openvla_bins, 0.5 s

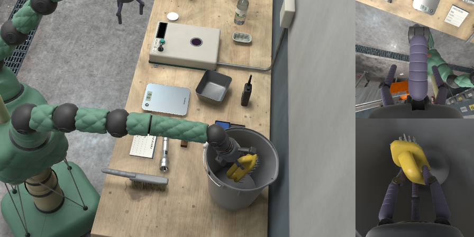R 246 173 1698, 46 47 75, 27 74 -62, 37. L -207 -423 1739, -5 58 81, 60 67 -44, 102. Camera 1649, 4 -58 -81

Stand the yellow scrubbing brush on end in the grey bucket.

132 151 157 140 136 134 62 128 128 128 128 128 128 255
